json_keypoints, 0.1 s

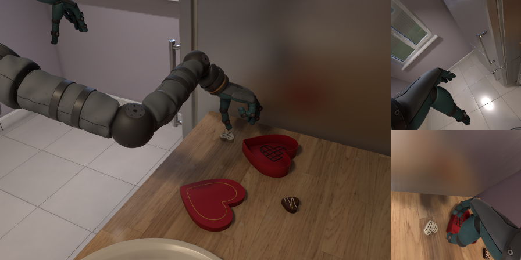R 467 -528 985, 0 -14 -99, 73 -68 10, 49, tips 15 15 124, 24 79 125, 7 79 125, -10 40 66, -21 39 60. L 427 -6 1162, 0 0 -100, -100 0 0, 96, tips 15 12 123, 21 -106 124, 4 -106 125, -13 -107 122, -28 -104 102. Camera -289 -777 1492, 74 38 -56, 45 -89 0
{"right": {"points": [466.9, -510.8, 1103.6, 441.8, -504.4, 981.5, 491.8, -551.4, 988.2], "thumb": [15.1, 15.1, 124.3], "index": [23.6, 78.8, 125.5], "middle": [6.7, 79.3, 125.4], "ring": [-9.7, 40.4, 65.9], "little": [-21.5, 38.8, 59.6]}, "left": {"points": [427.0, -5.9, 1281.7, 368.9, -5.5, 1161.8, 484.9, -5.5, 1161.6], "thumb": [15.0, 12.0, 123.1], "index": [21.1, -105.6, 124.2], "middle": [4.0, -106.2, 125.3], "ring": [-12.6, -106.9, 121.5], "little": [-28.2, -104.4, 102.2]}}

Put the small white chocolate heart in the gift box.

{"right": {"points": [486.8, -479.5, 1090.7, 450.4, -473.1, 971.3, 503.2, -518.6, 973.1], "thumb": [15.2, 14.6, 124.3], "index": [23.6, 79.1, 125.5], "middle": [6.7, 79.5, 125.3], "ring": [-9.7, 40.5, 66.0], "little": [-21.1, 39.2, 59.3]}, "left": {"points": [427.1, -5.6, 1281.6, 369.0, -5.4, 1161.7, 485.0, -5.4, 1161.6]}}
